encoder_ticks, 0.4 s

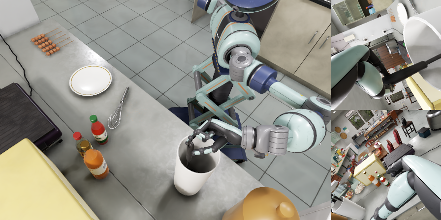R joints 101 37 -34 99 -74 83 -90, 419 -72 1406, -28 87 -41, 96 24 -13, 96, tips 15 -12 123, 21 106 124, 4 106 125, -13 107 122. L joints 75 128 -56 95 -25 52 49, 331 661 1246, 87 41 -28, -42 91 1, 9, tips 17 -30 124, 17 -63 125, 7 -45 63, -10 -43 56. Torso joints 344. Camera 438 934 1826, -5 -57 -82, -100 3 4
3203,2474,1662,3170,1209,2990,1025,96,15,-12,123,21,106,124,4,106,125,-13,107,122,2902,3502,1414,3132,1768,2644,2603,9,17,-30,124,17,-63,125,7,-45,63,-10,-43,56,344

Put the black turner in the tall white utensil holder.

3202,2474,1662,3171,1209,2990,1025,96,15,-12,123,21,106,124,4,106,125,-13,107,122,2902,3503,1408,3132,1769,2646,2600,0,20,-57,113,20,-36,113,7,-45,63,-10,-43,56,344
